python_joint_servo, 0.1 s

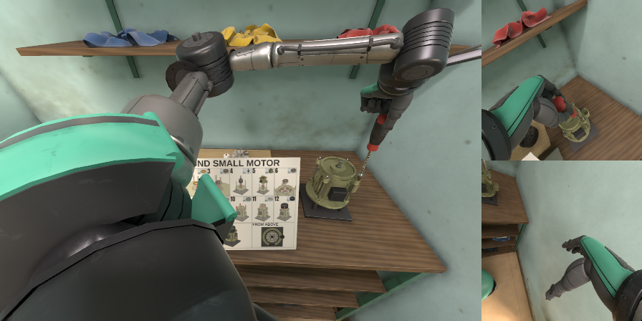R joints 112 105 -57 126 -72 100 -161, 259 -377 481, 0 0 -100, 99 14 0, 96, tips 15 -12 123, 21 106 124, 4 106 125, -13 107 122, -28 104 102. L joints 112 51 -96 110 59 -87 100, 542 197 385, 28 -12 -95, -77 -62 -15, 14, tips 10 -26 125, 16 -66 126, 7 -45 63, -11 -43 56, -22 -42 51. Torso joints 411. Base. Head 57 39. Camera 50 71 581, 42 65 -63, 84 -55 -1
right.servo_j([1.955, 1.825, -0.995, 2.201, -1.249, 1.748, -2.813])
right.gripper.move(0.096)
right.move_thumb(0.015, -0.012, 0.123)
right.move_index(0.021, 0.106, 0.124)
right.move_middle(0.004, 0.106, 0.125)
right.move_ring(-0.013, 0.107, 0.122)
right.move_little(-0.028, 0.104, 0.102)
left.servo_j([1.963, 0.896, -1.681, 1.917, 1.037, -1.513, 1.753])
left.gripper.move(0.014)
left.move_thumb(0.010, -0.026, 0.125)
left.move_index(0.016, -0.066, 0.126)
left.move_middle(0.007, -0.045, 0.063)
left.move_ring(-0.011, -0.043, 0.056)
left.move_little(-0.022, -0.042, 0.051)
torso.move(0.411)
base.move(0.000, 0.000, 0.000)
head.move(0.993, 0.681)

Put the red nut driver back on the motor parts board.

right.servo_j([1.954, 1.825, -0.996, 2.201, -1.250, 1.747, -2.814])
left.servo_j([1.962, 0.882, -1.679, 1.906, 1.041, -1.532, 1.776])
left.gripper.move(0.000)
left.move_thumb(0.012, -0.068, 0.106)
left.move_index(0.023, -0.023, 0.103)
left.move_middle(0.007, -0.045, 0.062)
left.move_ring(-0.011, -0.043, 0.055)
left.move_little(-0.021, -0.041, 0.051)
head.move(0.992, 0.681)
